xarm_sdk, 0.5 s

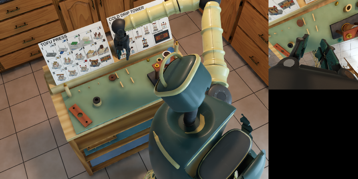R 693 -235 309, -2 0 -100, -83 -55 1, 39. Base. Camera -193 465 1627, 42 -36 -83, -71 -70 -6
arm.set_servo_cartesian([693.3, -235.1, 308.9, 179.2, 0.4, -56.6])
arm.set_gripper_position(298)
base.move(0.0, 0.0, 0.0)

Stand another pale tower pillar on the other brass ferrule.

arm.set_servo_cartesian([760.8, -130.5, 282.1, 179.7, 0.5, -56.1])
arm.set_gripper_position(321)
base.move(0.0, 0.1, 0.0)
